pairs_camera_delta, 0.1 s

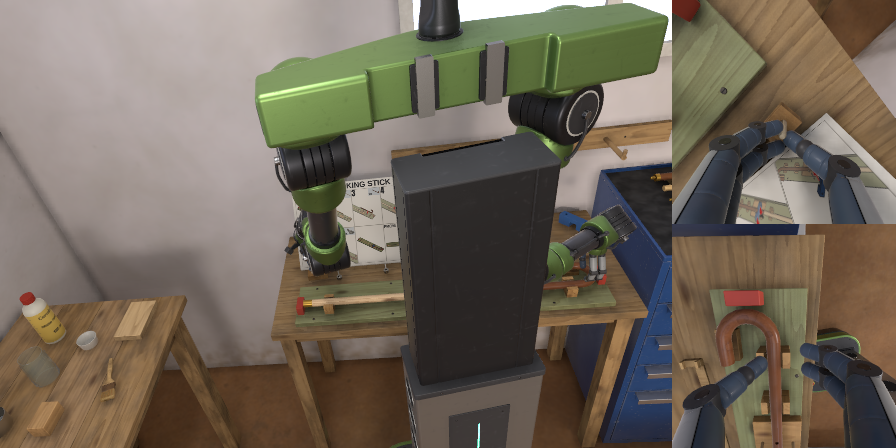R 724 134 1410, 15 79 60, 3 60 -80, 35, tips 0 -27 145, 12 26 146, -12 26 146. L -84 141 1707, 15 79 60, -60 -41 69, 0, tips 0 8 145, 12 -9 147, -12 -6 145. Base. Camera 1171, -15 -79 -60

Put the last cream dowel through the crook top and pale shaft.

R: position x=+0 y=+0 z=+0 grip=+1 thumb thumb_x=+0 thumb_y=+0 thumb_z=+0 index index_x=+0 index_y=+1 index_z=+0 middle middle_x=+0 middle_y=+0 middle_z=+0 | L: position x=-3 y=-13 z=-11 rotation rx=-0.2 ry=+0.0 rz=-0.1 thumb thumb_x=+0 thumb_y=-4 thumb_z=-2 index index_x=+0 index_y=+5 index_z=-2 middle middle_x=+0 middle_y=+0 middle_z=+1 | base forward=+0 left=+0 turn_left=+0.0
